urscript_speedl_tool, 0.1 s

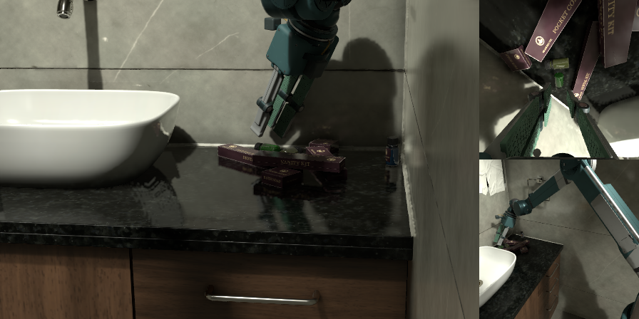R 51 332 1513, -35 87 36, -72 0 -69, 36. Camera 400, 0 26 97, 100 2 0

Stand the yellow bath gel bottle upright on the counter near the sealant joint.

speedl(in_tool([0.047, -0.001, 0.077, -0.01, -0.02, -0.06]), a=5)
rq_move(198)
